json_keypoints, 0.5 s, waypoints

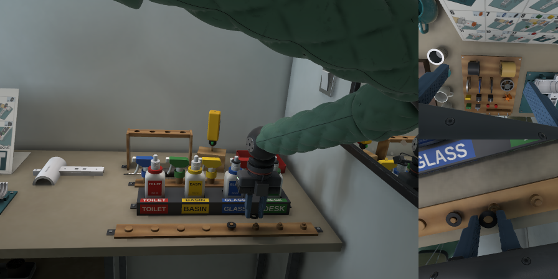R 595 -562 858, 0 0 -100, 19 -98 0, 25. L 717 568 1108, 0 0 -100, 0 -100 0, 110. Base. Camera -257 -467 1383, 93 5 -35, 8 -99 7
{"right": {"points": [594.9, -562.2, 978.0, 591.0, -539.5, 858.1, 599.5, -584.0, 858.0]}, "left": {"points": [716.8, 568.1, 1227.7, 716.5, 503.0, 1107.8, 716.6, 633.0, 1107.7]}, "base": [0.0, 0.0, 0.000]}

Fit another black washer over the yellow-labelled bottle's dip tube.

{"right": {"points": [640.3, -431.1, 1090.6, 638.4, -420.7, 970.6, 642.2, -440.5, 970.5]}, "left": {"points": [717.2, 569.0, 1227.1, 716.8, 503.8, 1107.2, 716.9, 633.8, 1107.1]}}
